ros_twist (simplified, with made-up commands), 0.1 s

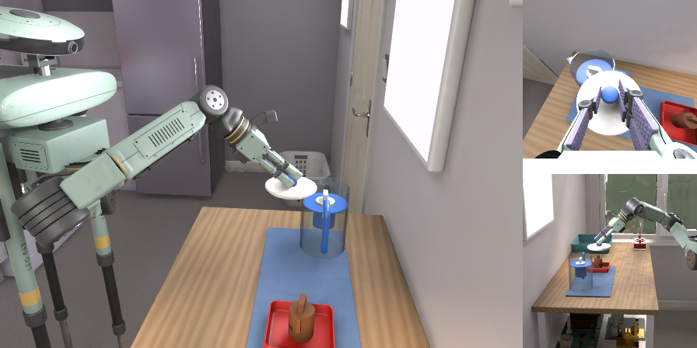R 722 98 249, 65 33 -68, 46 -89 0, 28. Base. Camera 946 -754 615, -30 87 -39, 95 32 0

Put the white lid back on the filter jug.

twist: {linear: {x: 0.118, y: 0.144, z: 0.002}, angular: {x: -0.03, y: 0.12, z: 0.01}}
gripper: {position: 0.000}
cmd_vel: {linear: {x: 0.000, y: 0.000}, angular: {z: 0.00}}
